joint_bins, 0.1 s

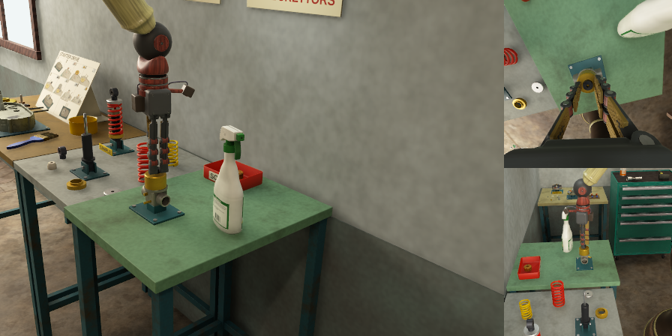R joints 1 35 23 85 0 37 -170, 659 -9 130, 0 0 -100, -18 -98 0, 28. Torso joints 267. Camera 140 -963 539, 61 71 -36, 77 -64 5

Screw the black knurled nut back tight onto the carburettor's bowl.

128 128 128 128 128 128 128 24 128
